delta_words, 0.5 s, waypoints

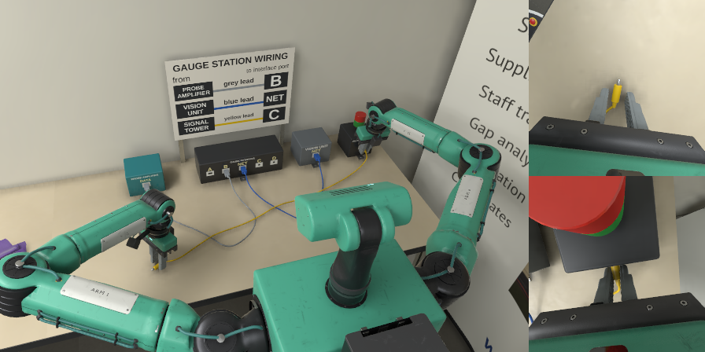R 405 1020 1278, -7 97 23, 95 0 30, 11. L -268 1047 774, -9 99 -12, -74 1 67, 26. Base. Camera 1927, 2 67 74, 100 -3 0

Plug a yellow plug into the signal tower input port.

R up 1 near 2 tipaway 0 close 11 L down 6 near 2 tipaway 0 B500500499
